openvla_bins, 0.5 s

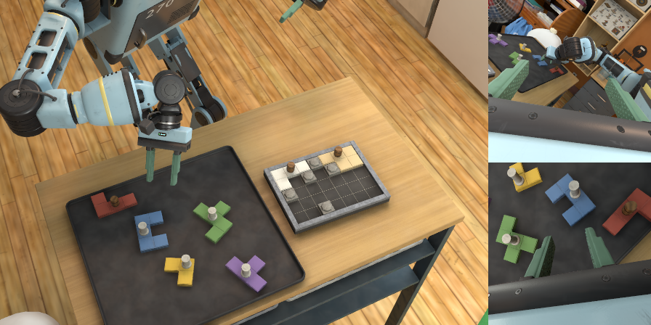R -187 35 1329, -11 96 26, -98 -15 12, 45. L 48 -381 1376, -58 68 -44, -77 -64 3, 110. Base. Camera 1984, 0 -61 -79

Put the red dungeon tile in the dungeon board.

52 143 121 130 157 166 114 128 128 128 128 128 128 255 128 128 128
